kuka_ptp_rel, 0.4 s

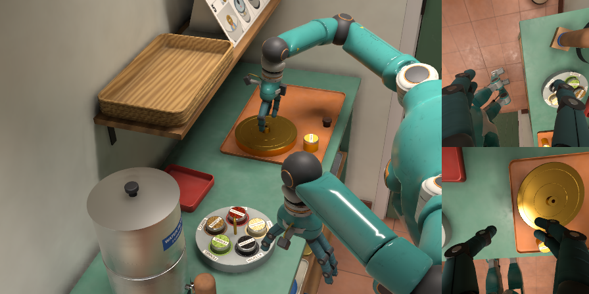R joints 107 81 -59 112 -85 95 -20, 505 -255 159, 11 -2 -99, -23 -97 -1, 63, tips 0 -41 145, 12 40 147, -12 40 147. L joints 122 108 -68 124 -65 100 24, 384 338 227, 0 0 -100, 92 -40 0, 126, tips 0 75 145, 12 -74 147, -12 -74 147. Torso joints 343. Camera 372 1083 1087, 16 -78 -61, -99 -16 -6

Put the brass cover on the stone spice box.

R: PTP_REL {A1 -7.92, A2 9.32, A3 0.30, A4 -4.22, A5 -0.38, A6 -5.61, A7 -9.79}
R: GRIP(64.1)
